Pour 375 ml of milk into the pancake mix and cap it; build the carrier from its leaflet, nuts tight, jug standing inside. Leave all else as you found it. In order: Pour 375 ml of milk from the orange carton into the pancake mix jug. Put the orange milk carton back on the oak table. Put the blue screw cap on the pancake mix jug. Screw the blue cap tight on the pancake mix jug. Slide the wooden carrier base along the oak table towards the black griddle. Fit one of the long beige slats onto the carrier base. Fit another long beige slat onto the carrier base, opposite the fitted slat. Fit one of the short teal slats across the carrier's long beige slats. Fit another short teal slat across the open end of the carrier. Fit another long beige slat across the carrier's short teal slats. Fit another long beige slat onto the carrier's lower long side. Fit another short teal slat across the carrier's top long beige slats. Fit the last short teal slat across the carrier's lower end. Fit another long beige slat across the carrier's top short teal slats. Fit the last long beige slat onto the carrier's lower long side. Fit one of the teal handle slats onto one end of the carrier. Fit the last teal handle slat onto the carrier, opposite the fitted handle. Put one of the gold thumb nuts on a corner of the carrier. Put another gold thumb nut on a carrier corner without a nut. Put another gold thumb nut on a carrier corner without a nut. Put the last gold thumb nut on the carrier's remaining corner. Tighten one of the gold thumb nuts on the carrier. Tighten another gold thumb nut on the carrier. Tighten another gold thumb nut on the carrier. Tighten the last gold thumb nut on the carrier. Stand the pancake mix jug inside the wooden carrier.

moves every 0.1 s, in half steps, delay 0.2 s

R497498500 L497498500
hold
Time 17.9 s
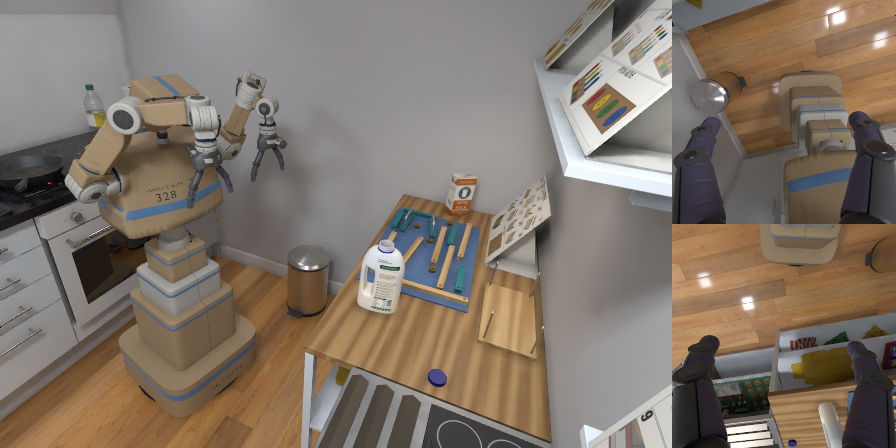C530 R415636513500600500557500582126t500426646i500574647e356583527 L447641578500600500443500418126t500575646i500426647e423576630

Re491494489
Re482488485
hold
Re492494491
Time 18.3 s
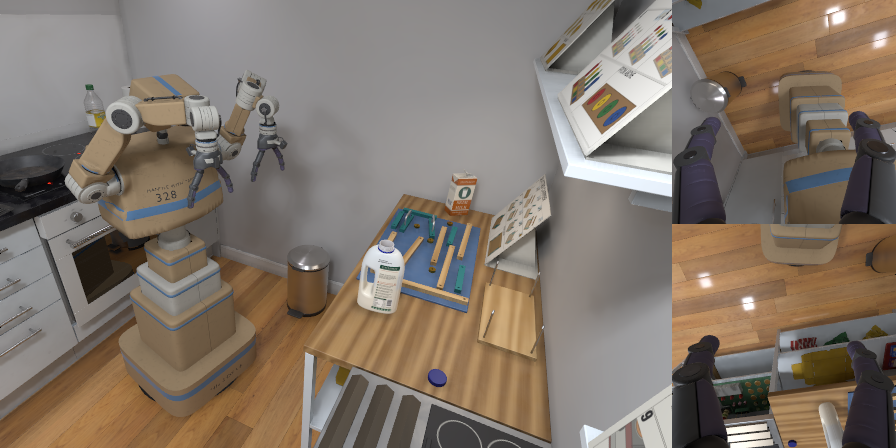C530 R415636513499600500557500582126t500426646i500574647e355582527 L447641578500600500443500418126t500575646i500426647e423576630

hold
hold
hold
B501500501
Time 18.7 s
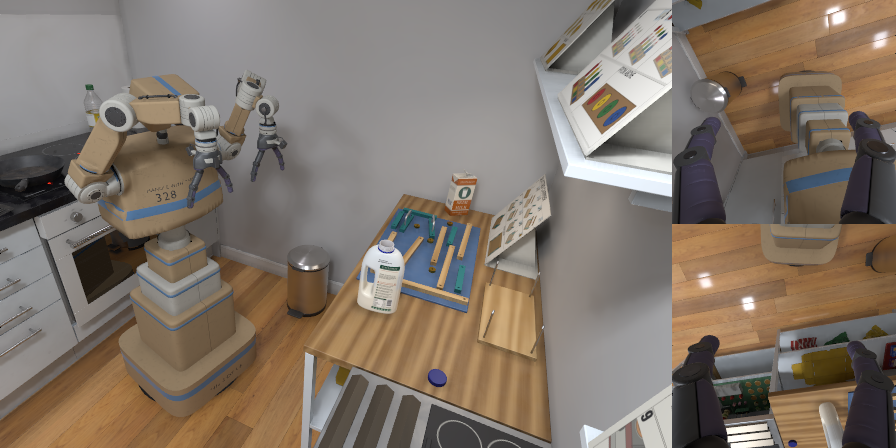C530 R415636513500600500557500582126t500426646i500574647e353580525 L447641578500600500443500418126t500575646i500426647e423576630

B503499505
B505498511
B508497516
B511496522
B514495528
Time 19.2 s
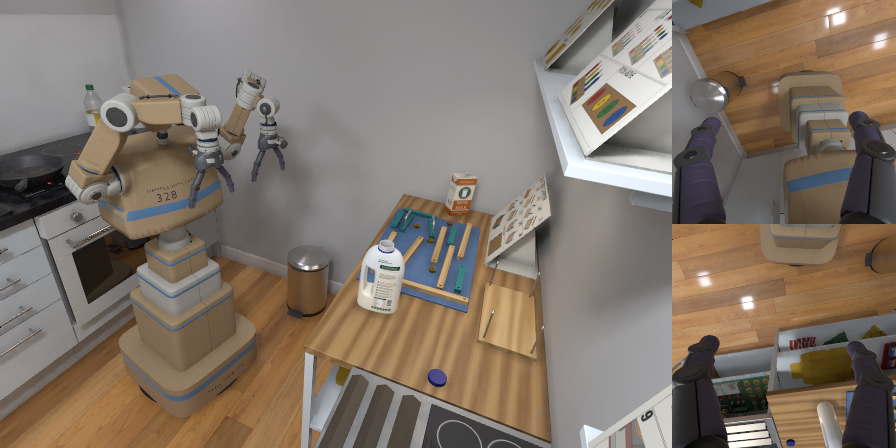C530 R417636513500600500556500583126t500426646i500574647e354580524 L448641578500600500444500417126t500575646i500426647e423576630

B517494534
B521493540
B524493545
B526492550
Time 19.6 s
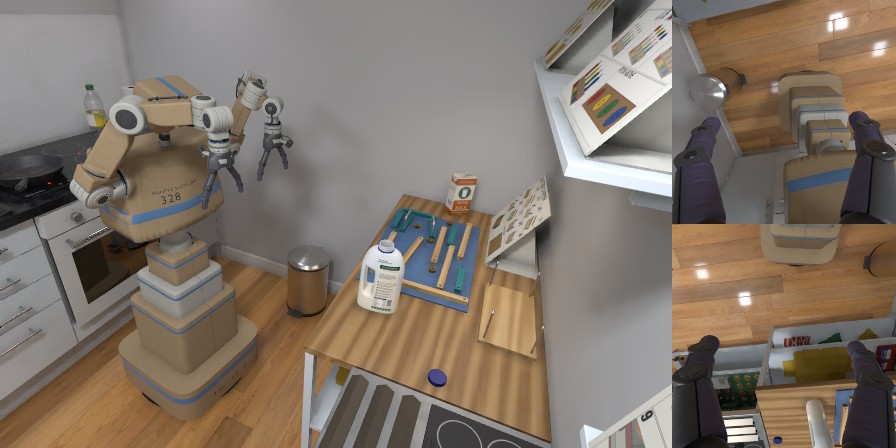C530 R426636514500600500549500587126t500426646i500574647e363580520 L452641582500600500451500413126t500575646i500426647e423576631

B528491554
B531490560
R496498499 B533490563
B535490567
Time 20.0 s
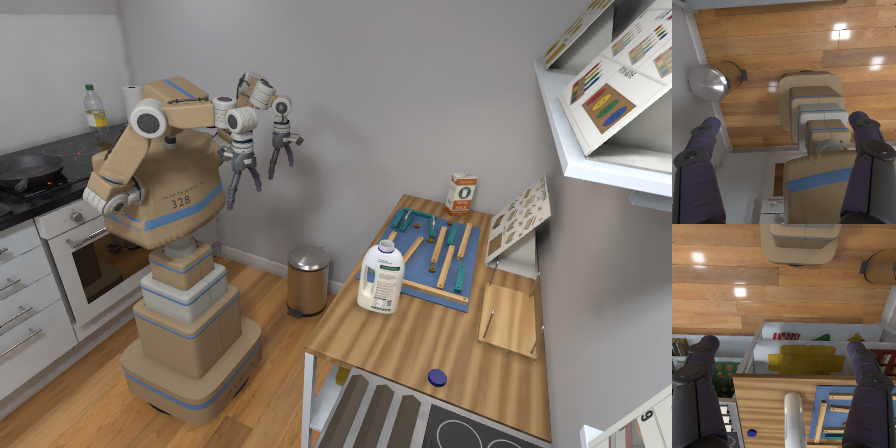C530 R442636518500600500537500593126t500426646i500574647e379580515 L459641588500600500463500407126t500575646i500426647e423576633

B537489571
B540488576
B541488579
B543488582
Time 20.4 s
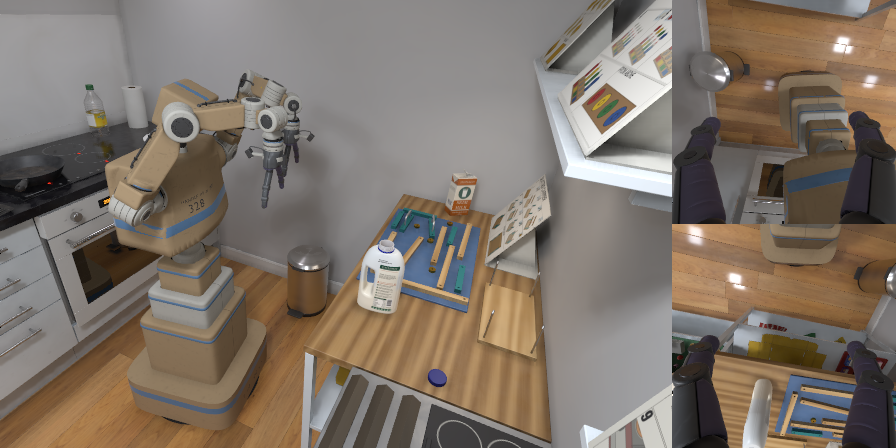C530 R463636526500600500518500598126t500426646i500574647e402580511 L466641598500600500482500402126t500575646i500426647e423576636

B543488583
B544487585
B545487587
B547487590
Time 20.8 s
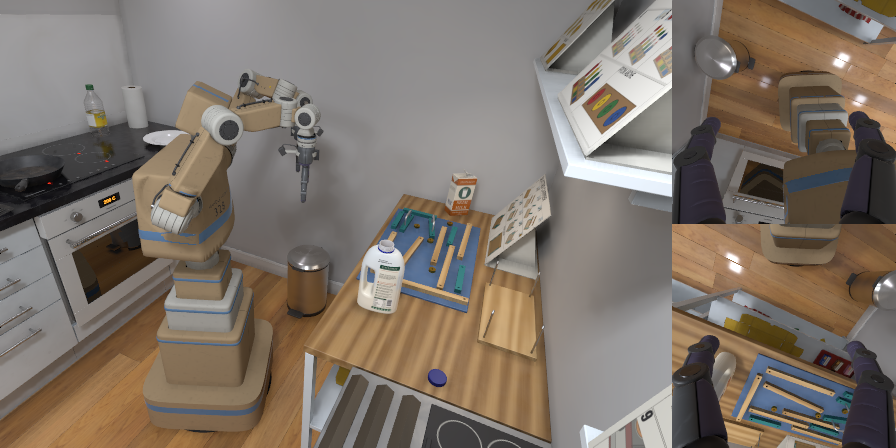C530 R487636542500600500495500600126t500426646i500574647e431580513 L473641612500600500505500400126t500575646i500426647e422576639

B548487590
B549486592
B547487590
B547487590
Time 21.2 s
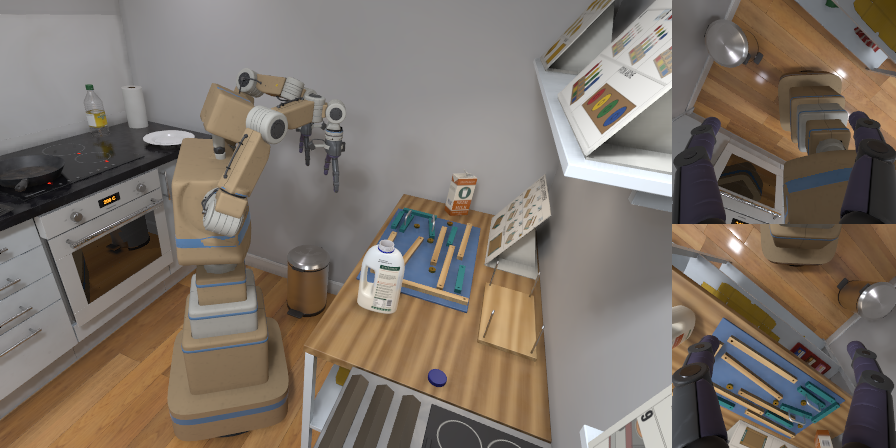C530 R507636564500600500470500595126t500426646i500574647e460580522 L476641629500600500530500405126t500575646i500426647e420576642

B547487590
B546487588
B546487588
B546487587
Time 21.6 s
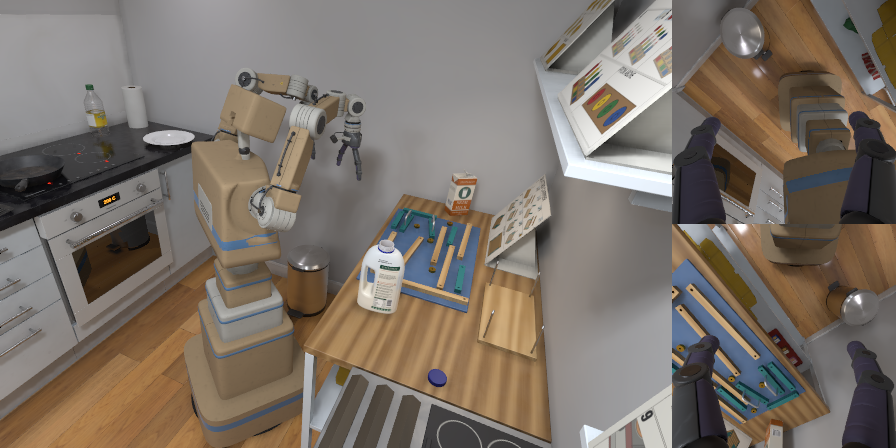C530 R522636592500600500446500584126t500426646i500574647e487580539 L475641647500600500554500416126t500575646i500426647e417576644

B545488585
B543488582
B541488579
B540488577
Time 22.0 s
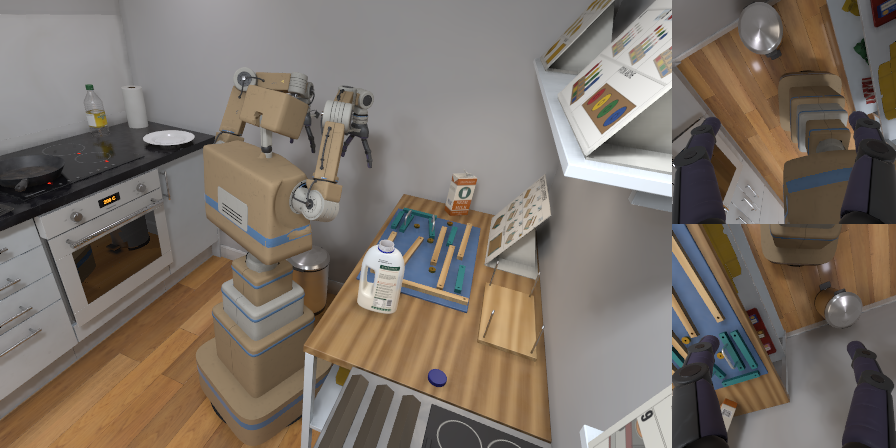C530 R529636621500600500427500569126t500426646i500574647e508580561 L470641663500600500573500432126t500575646i500426647e414576646

B537489571
B536490569
B533490564
B531490560
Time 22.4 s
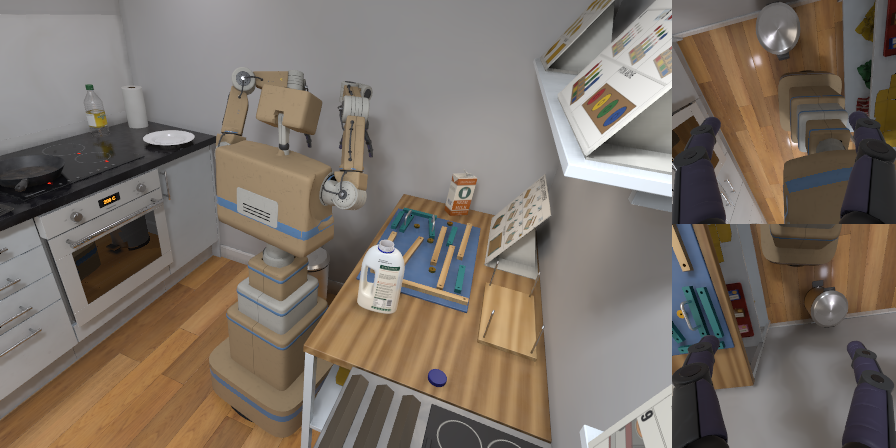C530 R528636647500600500414500551126t500426646i500574647e521580584 L461641675500600500586500449126t500575646i500426647e411576647

B529491555
B527492551
B524493547
B520493540
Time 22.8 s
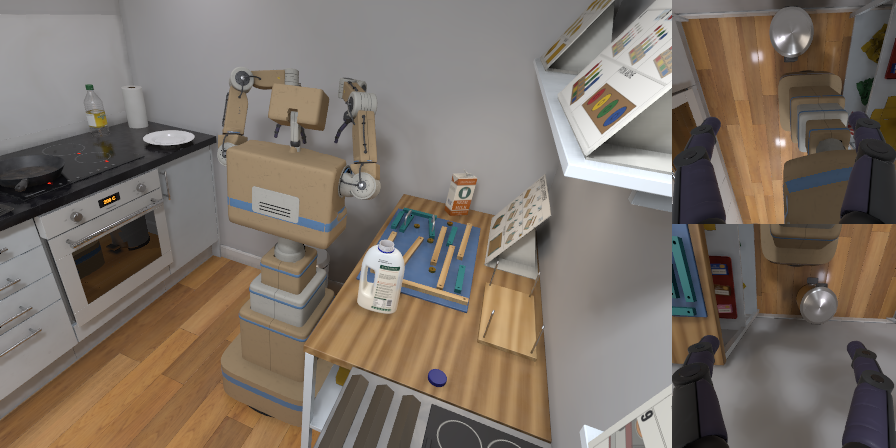C530 R524636668500600500406500535126t500426646i500574647e528580605 L453641683500600500594500465126t500575646i500426647e409576647

B518494536
B515495530
B513496524
B509497518
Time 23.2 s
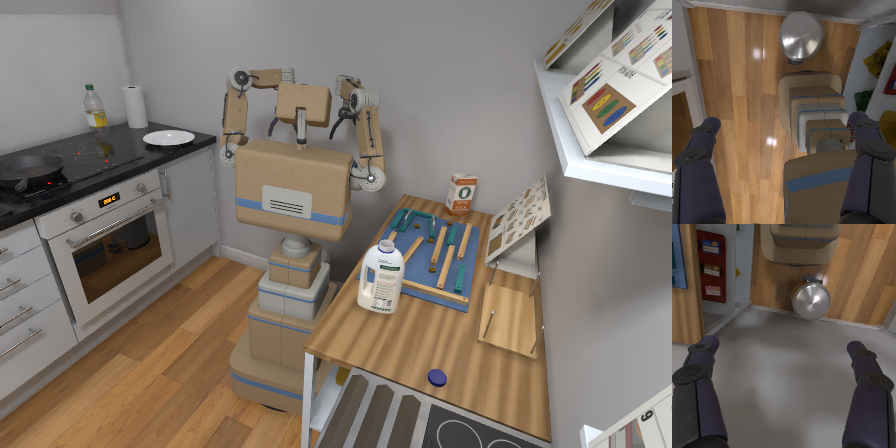C530 R519636682500600500403500523126t500426646i500574647e531580619 L447641688500600500597500477126t500575646i500426647e407576647

B507498513
hold
hold
hold
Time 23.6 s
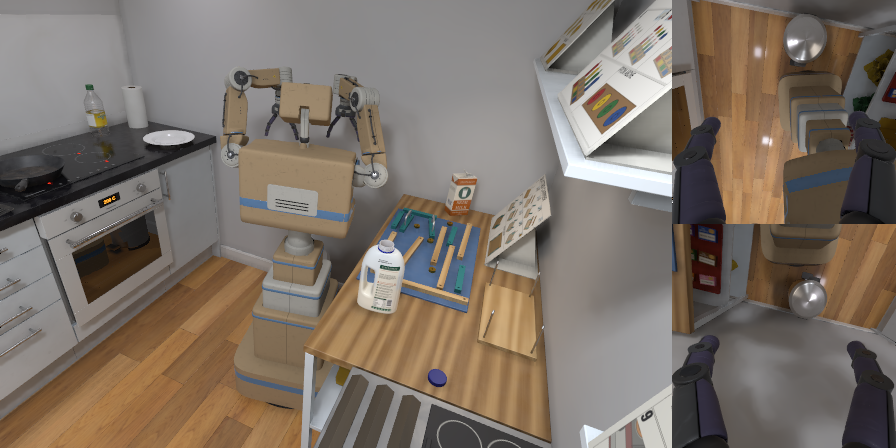C530 R515636688500600500402500518126t500426646i500574647e531580626 L443641691500600500598500482126t500575646i500426647e406576647

hold
hold
hold
R503498497
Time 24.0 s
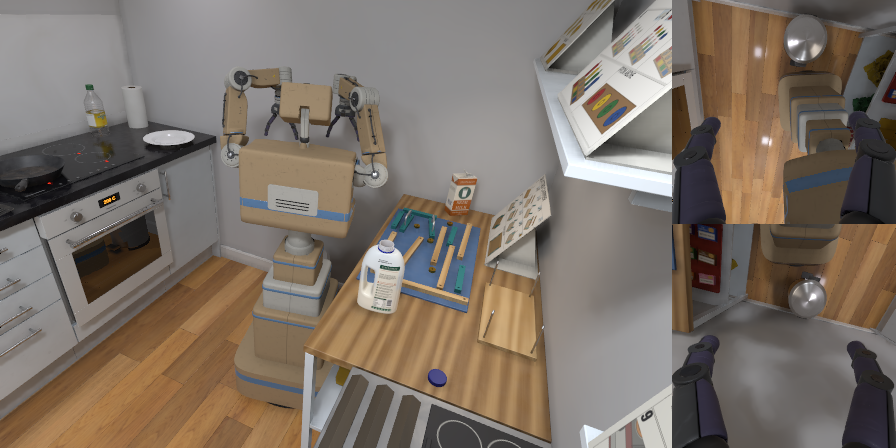C530 R515636688500600500402500518126t500426646i500574647e531580627 L443641691500600500598500483126t500575646i500426647e406576647

R505500497499496504500
R510502498498494509500
R514504499497490513500
R518504500497488516500
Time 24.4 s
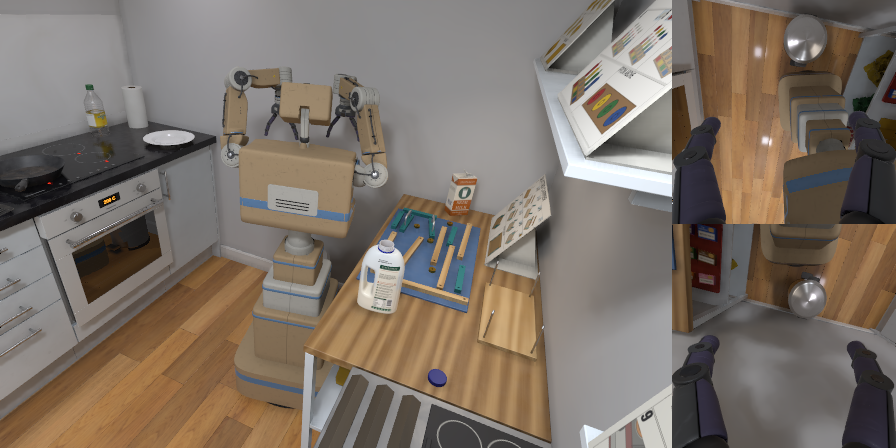C530 R516636688499600499401499517126t500426646i500574647e532580627 L443641691500600500598500482126t500575646i500426647e406576647

R523506501499486520500
R526508501499482526500
R530508499500480528500
R534510500503478531500
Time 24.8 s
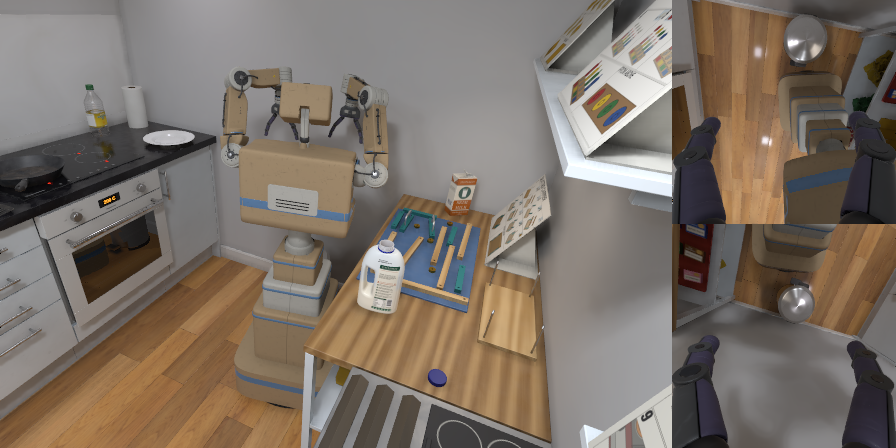C530 R519638689488599497401489509126t500426646i500574647e542580629 L443641691500600500598500482126t500575646i500426647e406576647

R537510500506478534500e595526514
R540510499509478536500
R545510499513478540500
R549510497518478541500
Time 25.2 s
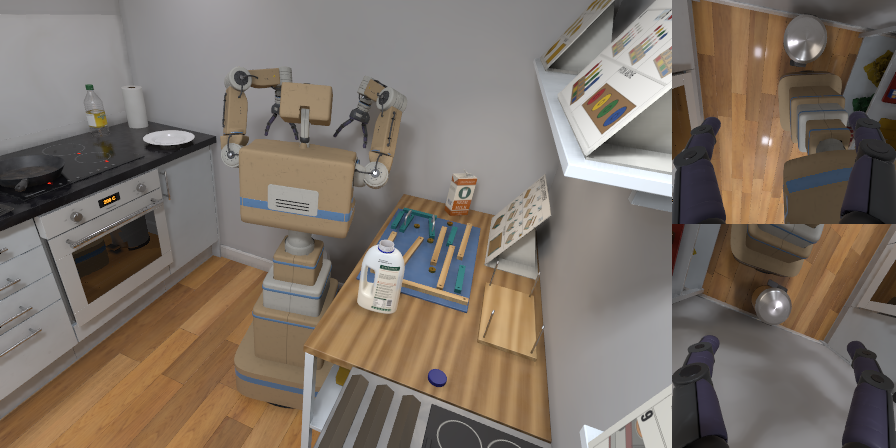C530 R525640689468594495406467493126t500426646i500574647e560582630 L443641691500600500598500482126t500575646i500426647e406576647

R554510495523482541500e615562487
R558510496528486539500e613574477
R568510497533490538500e610582465
R573508494537494534500e601586451
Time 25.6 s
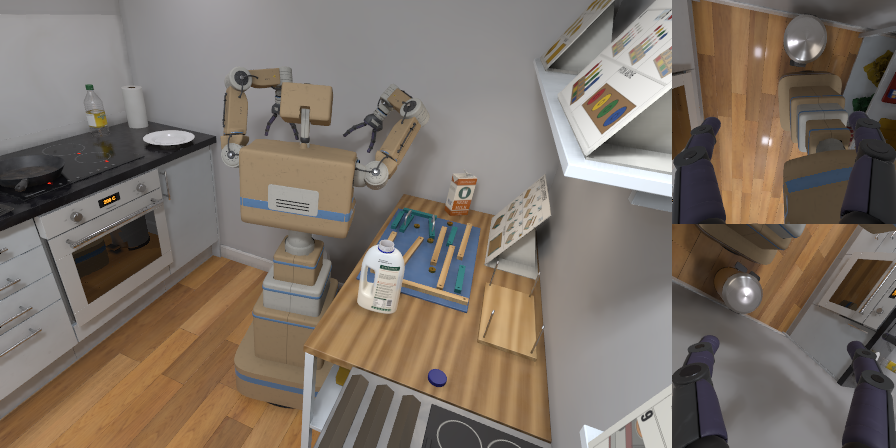C530 R534642690443582499421444474126t500426646i500574647e584592628 L443641691500600500598500482126t500575646i500426647e406576647

R580508489541500532500e594592438
R587510484543506526500e580592426
R592512480546512520500e570596413
R599514476545516514500e556590406
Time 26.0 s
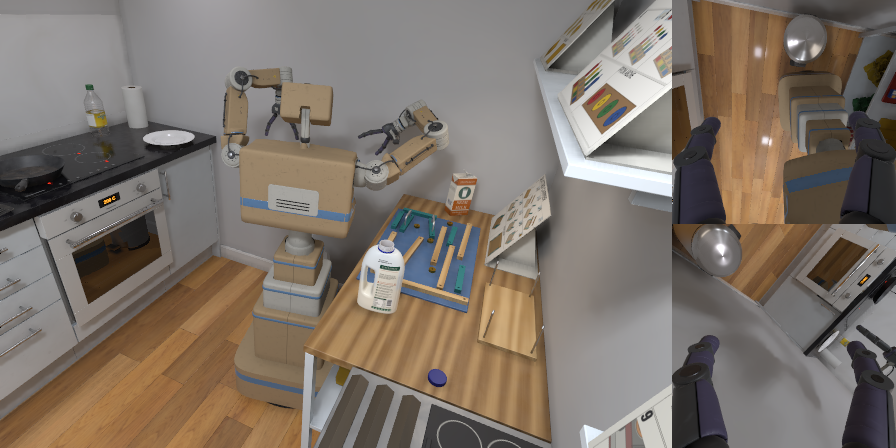C530 R549644689424563515438436455126t500426646i500574647e606610618 L444641691500600500598500482126t500575646i500426647e406576647

R602516468545520509500e539584397
R603516461543526502500e523582394
R604518454541530495500
R599518450535530490500
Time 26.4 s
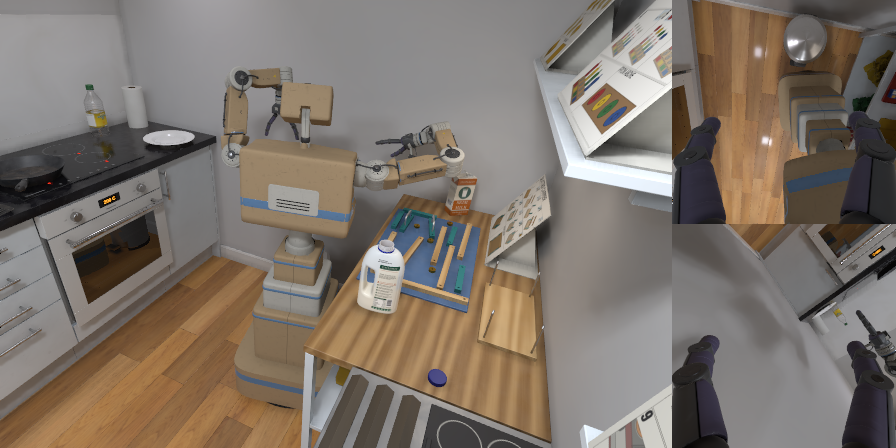C530 R569647685420545541440446441126t500426646i500574647e618628598 L444641691500600500598500482126t500575646i500426647e406576647

R597518443531530484500
R587518440525530482500e480540402
R581516437522530480500
R571514437516528477500
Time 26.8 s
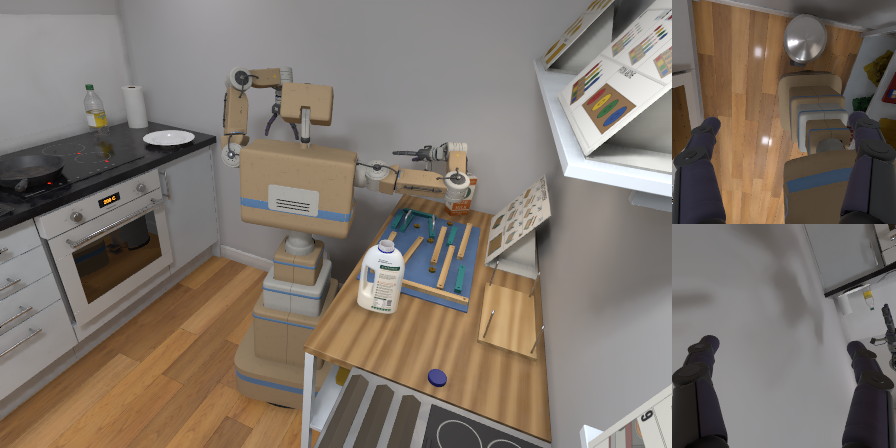C530 R591651676435534567424466444126t500426646i500574647e618643575 L444641691500600500598500482126t500575646i500426647e406576647

R564512439512528479500
R557512441510526479500
R545508446505520481500
R534504456503516484500
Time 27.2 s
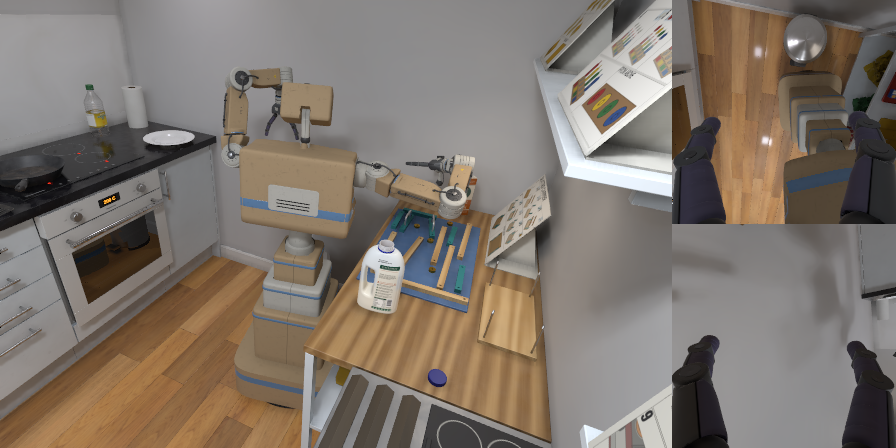C530 R608655664456532584410485458126t500426646i500574647e612649557 L444641691500600500598500482126t500575646i500426647e406576647

R527502465503514487500e477498465
R517502473502510491500
R510500482501506493500
hold
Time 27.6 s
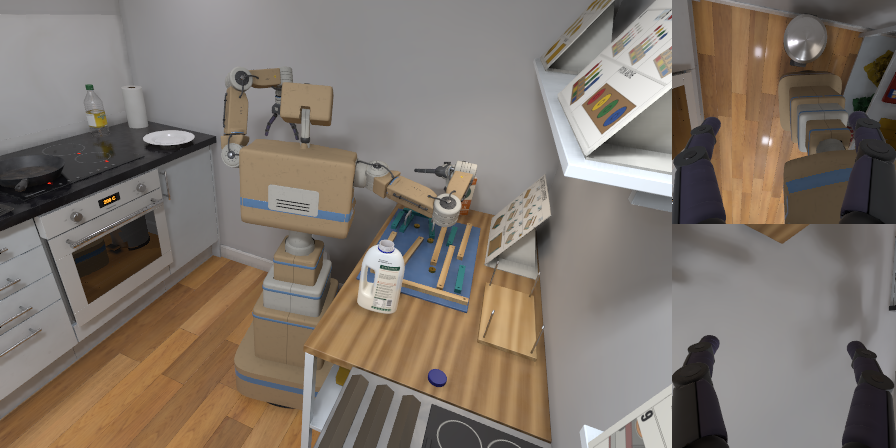C530 R617657655471534590405497470126t500426646i500574647e605651547 L444641691500600500598500482126t500575646i500426647e406576647

hold
hold
R497496497
hold
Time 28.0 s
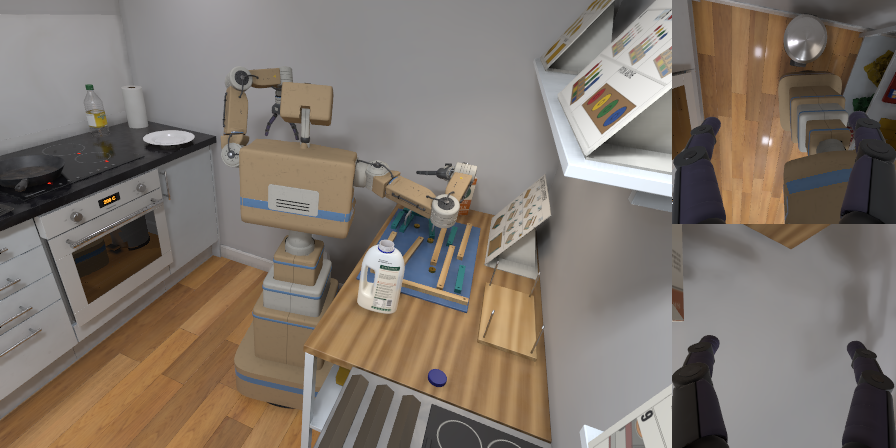C530 R618658653474534590404500473126t500426646i500574647e604651545 L444641691500600500598500482126t500575646i500426647e406576647

R495494496
R494492498
hold
hold
hold
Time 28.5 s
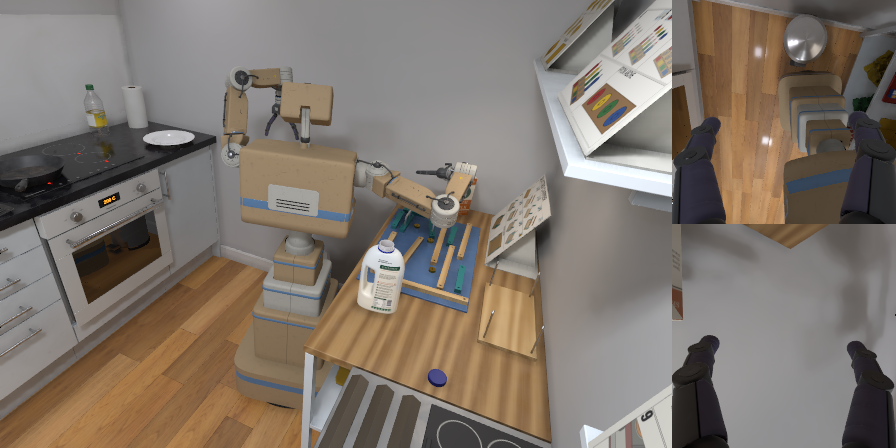C530 R618657652474534590404500473126t500426646i500574647e604651545 L444641691500600500598500482126t500575646i500426647e406576647

R536506454500504500500t500511500i500489500
R572516414500506500500t500509503i500486504
R589524410t500502500i500497500
R588530435500502500500t500501499i500498499
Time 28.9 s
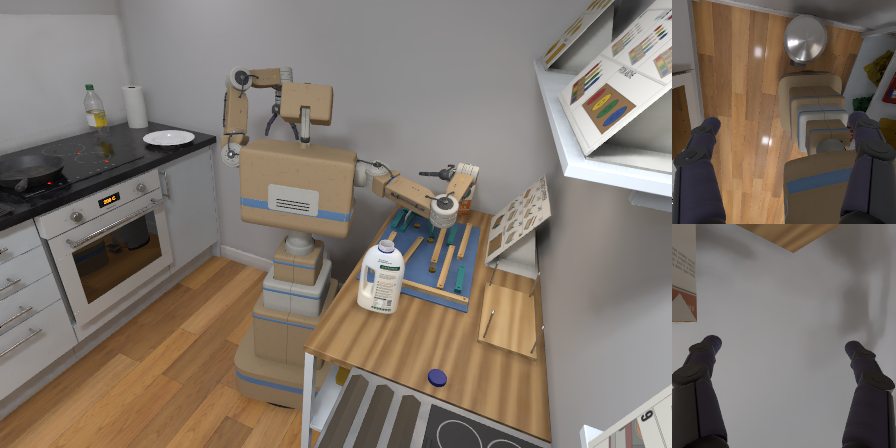C530 R623658647476534591403500474120t500431647i500568647e603650543 L444641691500600500598500482126t500575646i500426647e406576647

R590540464t500500498i500501498
R597546484t500502499
R594550509t500503501i500496501
R588550526t500518502i500473502
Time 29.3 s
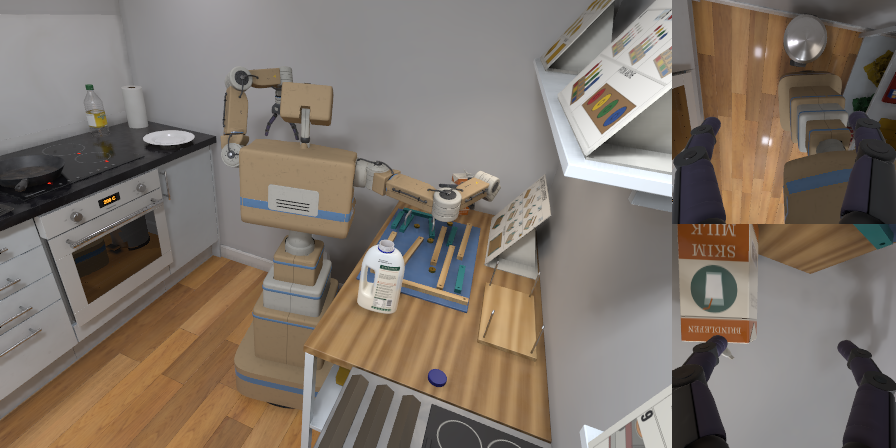C530 R642666635477534591403500475113t500434646i500564647e603643543 L444641691500600500598500483126t500575646i500426647e406576647

R577548539t500502500i500499500
R566542542t500509501i500487501
R538526529t500492498i500513497
R514508512i500509498
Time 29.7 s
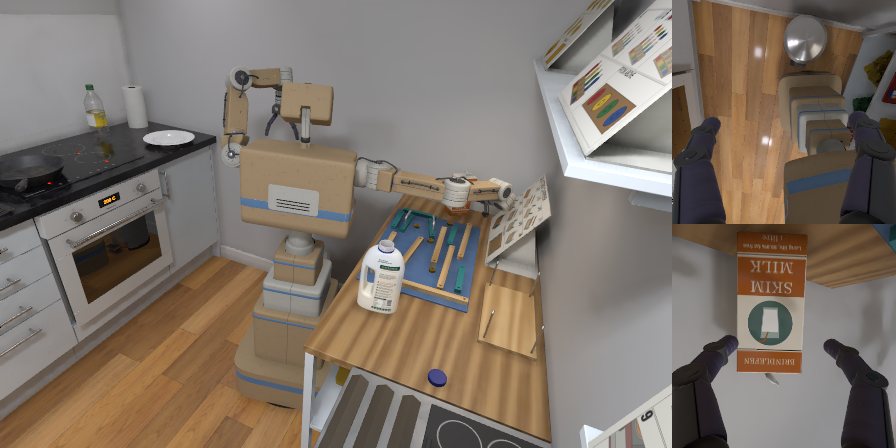C530 R660676641476534591403500475093t500443648i500552649e614639561 L444641691500600500598500482126t500575646i500426647e406576647

hold
hold
hold
hold
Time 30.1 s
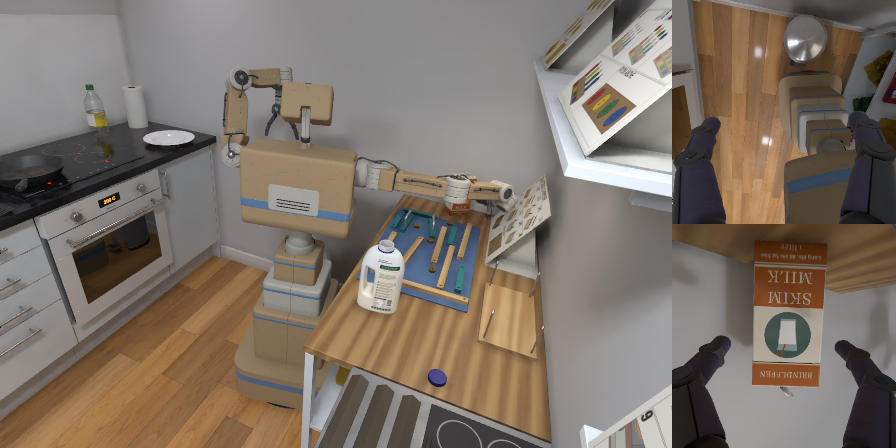C530 R663679643477534591403500475108t500437646i500562647e617641570 L444641690500600500598500482126t500575646i500426647e406576647

R499496502
R499496502
R499496502
hold
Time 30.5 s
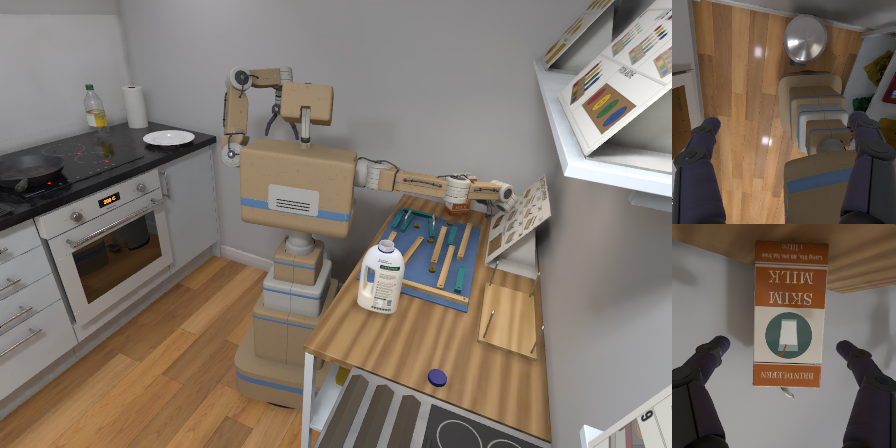C530 R663679644477534591403500476109t500437646i500562647e617641570 L444641691500600500598500482126t500575646i500426647e406576647

hold
hold
R484502528
R471510559
R468516575
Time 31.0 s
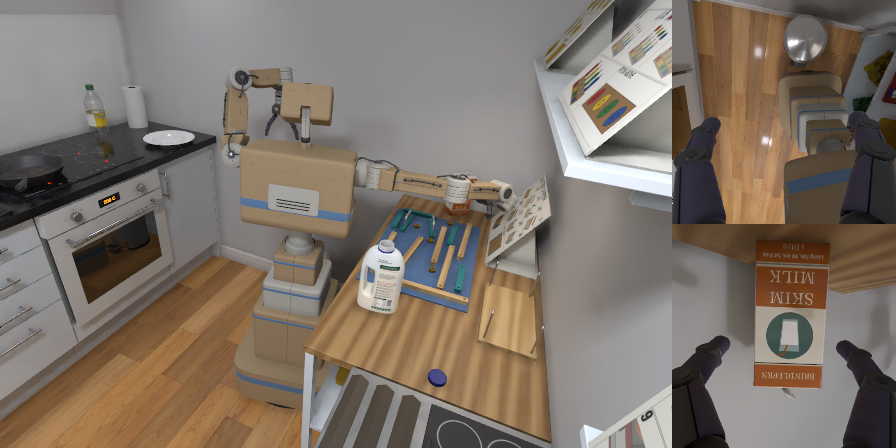C530 R664679644477534591403500476109t500437646i500562647e617641571 L444641691500600500598500482126t500575646i500426647e406576647

R475520570
R482516553
R488506529
R494500510
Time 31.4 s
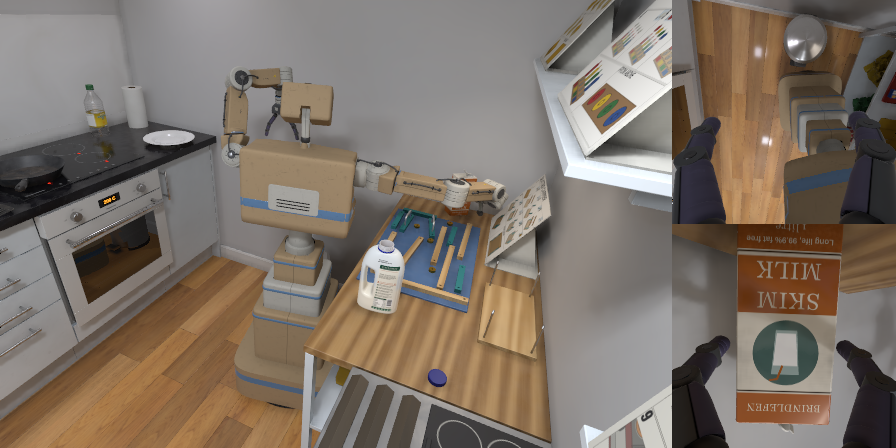C530 R659683658477534591403500475109t500437646i500562647e618645572 L444641691500600500598500482126t500575646i500426647e406576647

hold
hold
hold
hold
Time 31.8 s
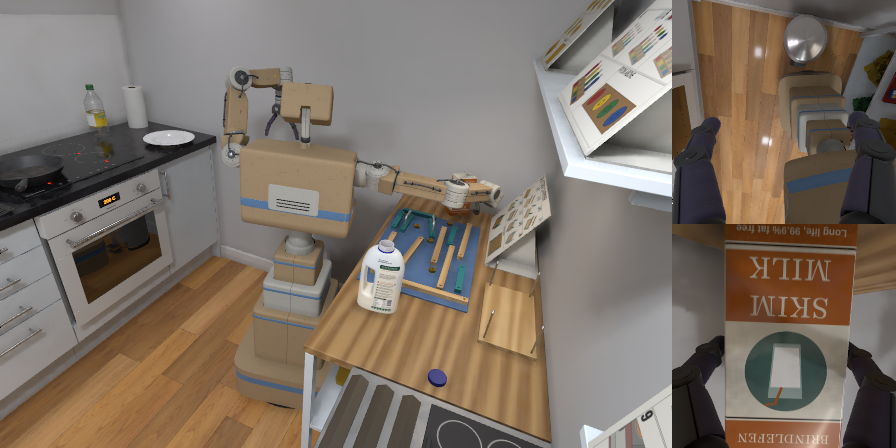C530 R658684662477534591403500476109t500437646i500562647e618646573 L444641691500600500598500482126t500575646i500426647e406576647

hold
R495496496
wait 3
Rt500506500i500496500
R497494497
Ri500496500
Rt500502500i500496500
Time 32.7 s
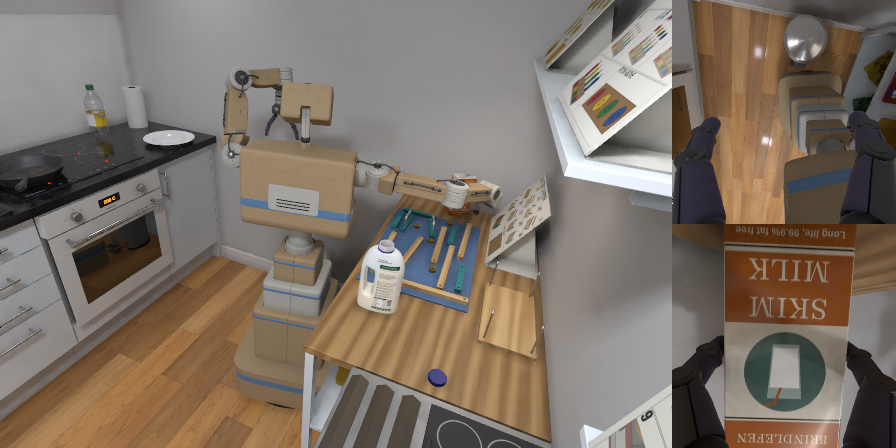C530 R657684662477534591403500476105t500439646i500561647e618646573 L444641691500600500598500482126t500575646i500426647e406576647

Rt500501500i500496500
Rt500498500i500496500
Rt500496500i500496500
Ri500495500
Rt500501500i500499500
Rt500509501i500490501
Rt500519501i500477500
Rt500526499i500463496
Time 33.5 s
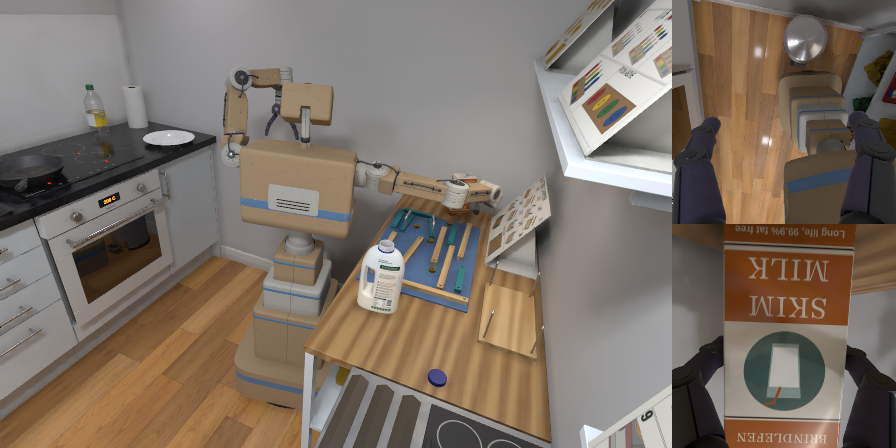C530 R657684662477534591403500476098t500440646i500554647e618646573 L444641691500600500598500482126t500575646i500426647e406576647

Rt500524499i500461495
Rt500525498i500460494
hold
Ri500460493
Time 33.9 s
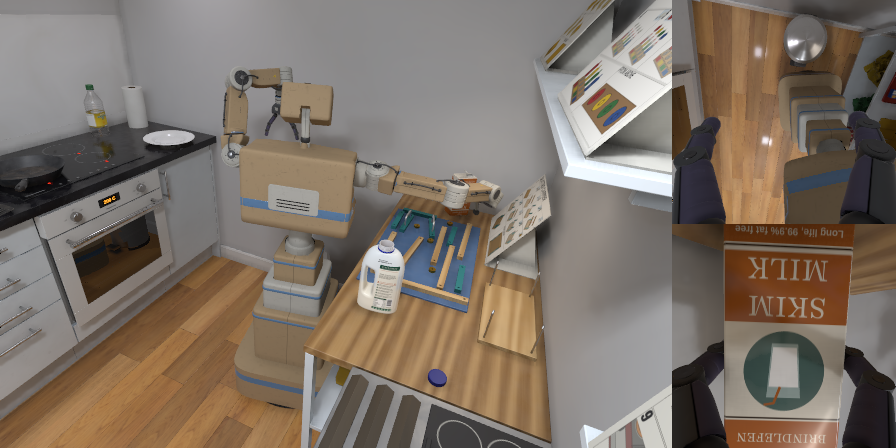C530 R657684662477534591403500476086t500448647i500551647e618646573 L444641691500600500598500482126t500575646i500426647e406576647

hold
hold
R500484497
R500472497
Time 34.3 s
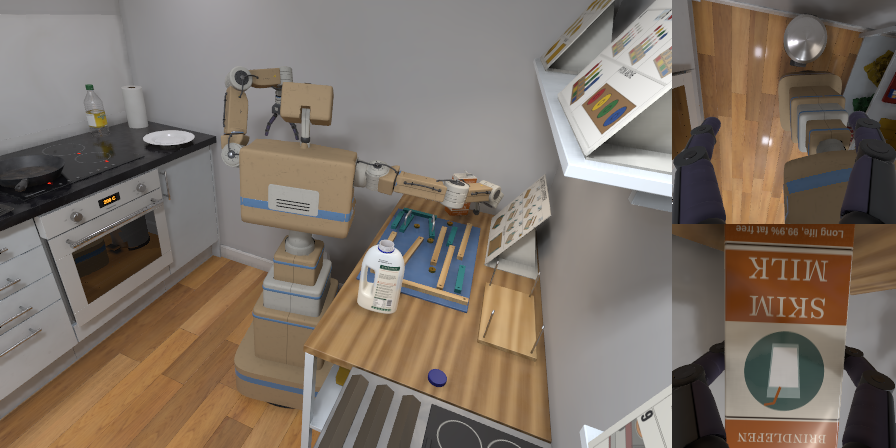C530 R657684662477534591403500476086t500449647i500551647e618646573 L444641691500600500598500482126t500575646i500426647e406576647

R496460499
R493458499
R494462498
R497472497
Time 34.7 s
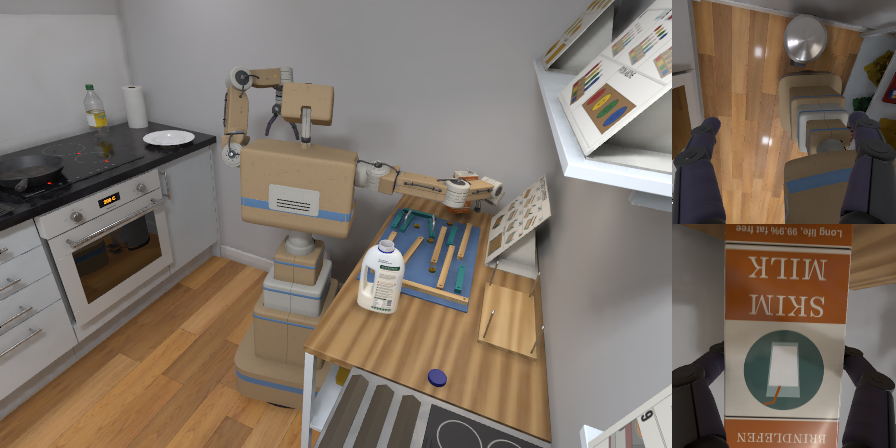C530 R658680662477534591403500476086t500449647i500551647e618645572 L444641691500600500598500482126t500575646i500426647e406576647

hold
hold
hold
hold
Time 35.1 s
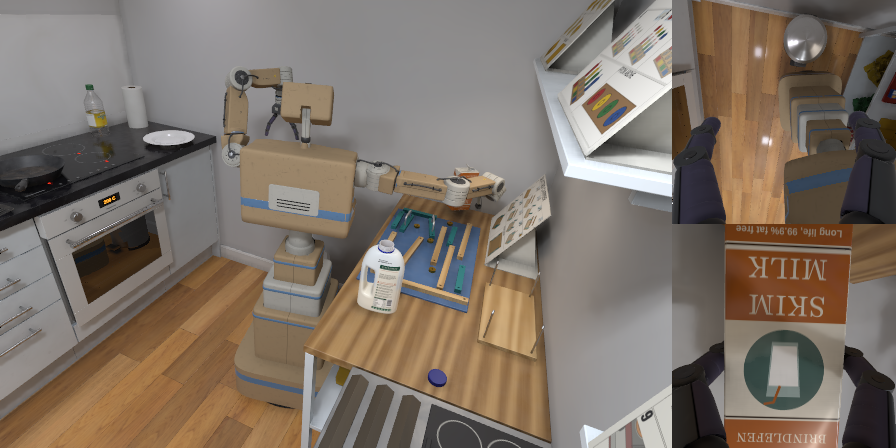C530 R658677662477534591403500476086t500449647i500551647e618643573 L444641691500600500598500482126t500575646i500426647e406576647

hold
hold
R496492499
hold
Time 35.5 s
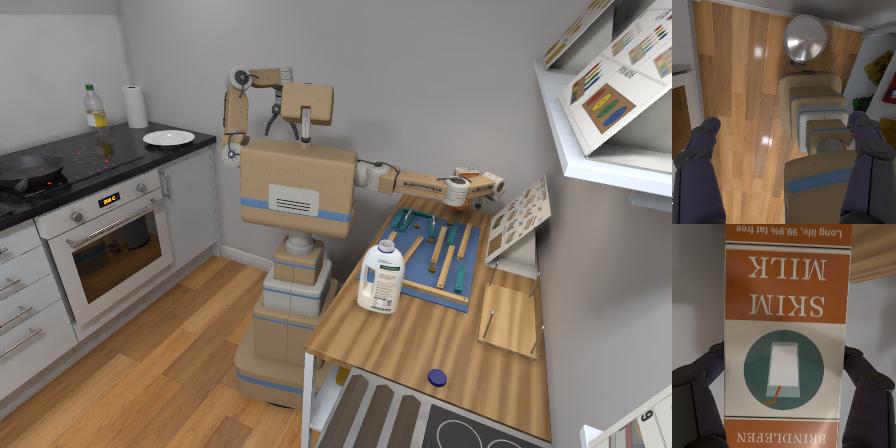C530 R658677662477534591403500476086t500449647i500551647e618643573 L444641691500600500598500482126t500575646i500426647e406576647

hold
hold
hold
hold
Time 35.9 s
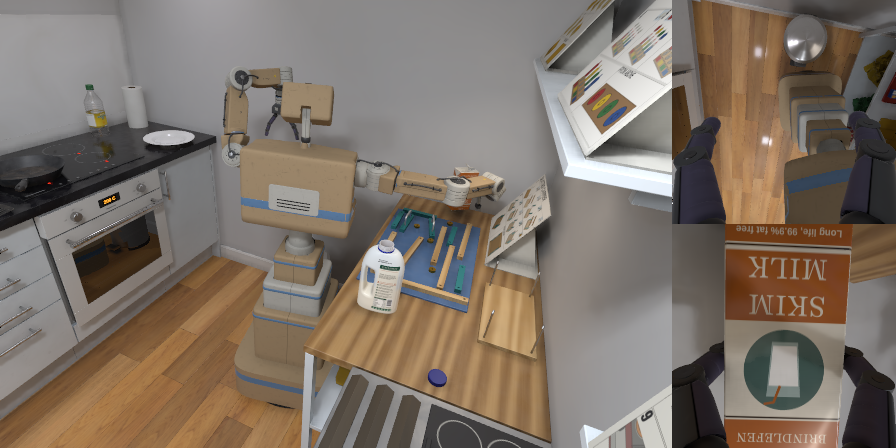C530 R658677662477534591403500476086t500449647i500551647e618643573 L444641691500600500598500482126t500575646i500426647e406576647

hold
hold
hold
R476470485
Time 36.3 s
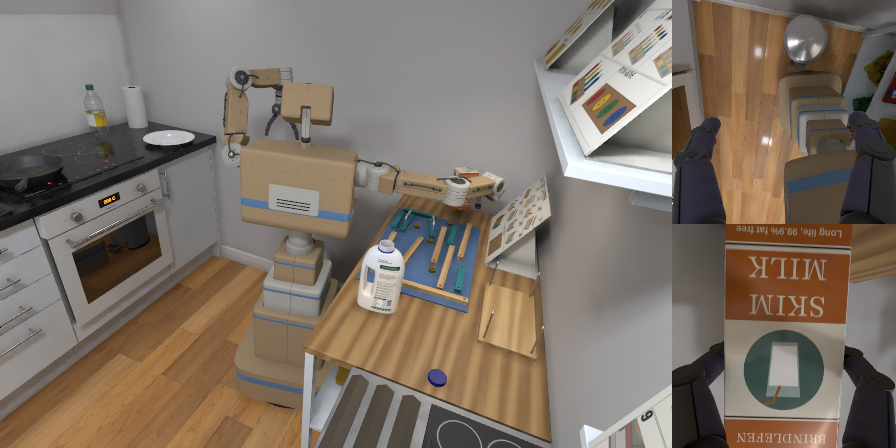C530 R658677662477534591403500476086t500449647i500551647e618643573 L444641691500600500598500482126t500575646i500426647e406576647

R456446471e489508457
R442434460
R437432457
R435438459
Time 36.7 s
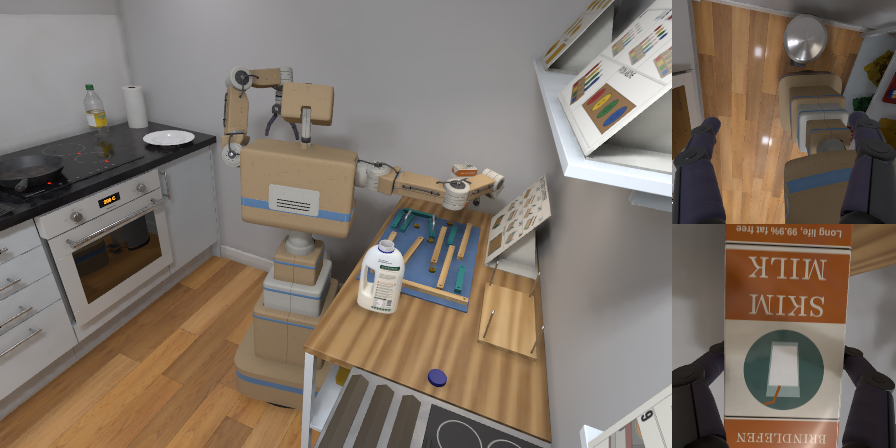C530 R652671658478534591403500476086t500448647i500551647e616644568 L444641691500600500598500482126t500575646i500426647e406576647

R434440458
R432444456
R431446455
R434456455
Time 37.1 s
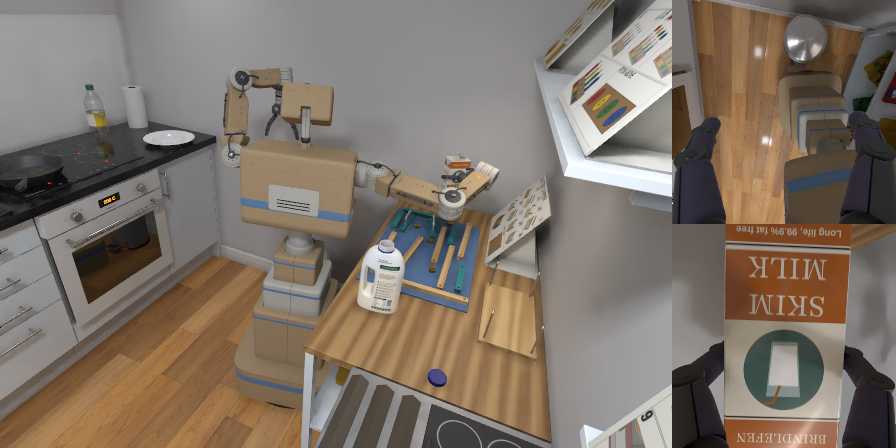C530 R640659650478535591403500477086t500448647i500551647e611648555 L444641691500600500598500482126t500575646i500426647e406576647

R440464460
R461478475
hold
hold
